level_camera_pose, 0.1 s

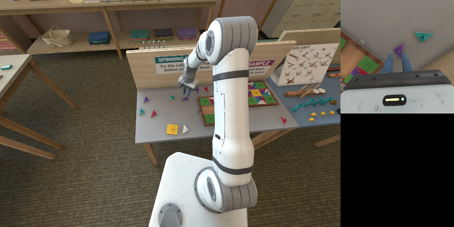R 108 657 576, 1 100 0, -83 1 56, 22. Base. Camera 736, 0 84 54, 100 0 0
R527664394501600500417501556022 B500500500

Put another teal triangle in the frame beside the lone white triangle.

R514665397500600500420500560022
